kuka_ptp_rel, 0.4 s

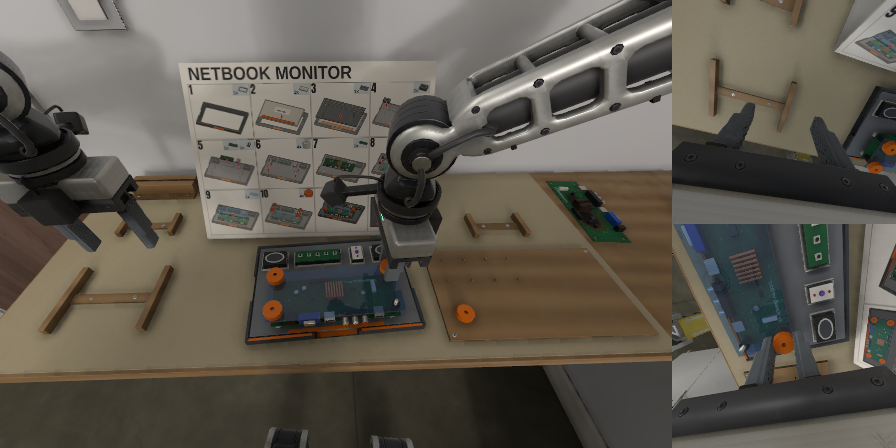R joints 122 18 -126 116 -70 57 163, 354 -60 917, 0 0 -100, 99 15 0, 23. L joints 127 79 -122 124 -82 90 52, 338 326 964, 0 0 -100, 15 -99 0, 70. Torso joints 382. Base. Head 4 47. Camera 119 5 1255, 68 4 -73, 7 -100 0

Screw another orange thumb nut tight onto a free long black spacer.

R: PTP_REL {A1 0.00, A2 0.00, A3 0.00, A4 0.00, A5 -0.01, A6 0.00, A7 0.05}
R: GRIP(38.1)
